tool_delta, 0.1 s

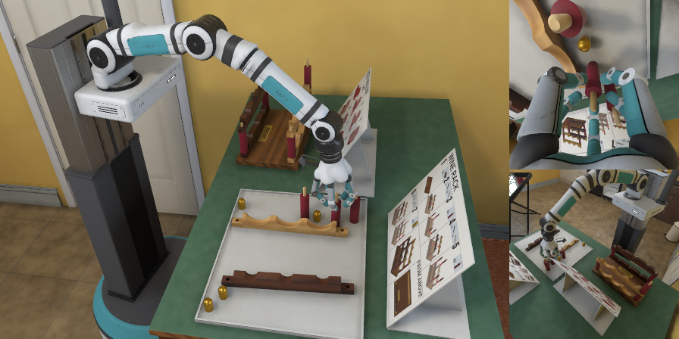R 178 943 1093, 12 99 -6, 99 -12 2, 42, tips 0 -29 146, 28 -9 147, 17 24 146, -17 24 147, -28 -9 146. Base. Camera 1043, -4 60 80, 100 7 0

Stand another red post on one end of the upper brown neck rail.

R501497520500500500501t500500500i500500500m500500500r500500500l499499500 B500500500
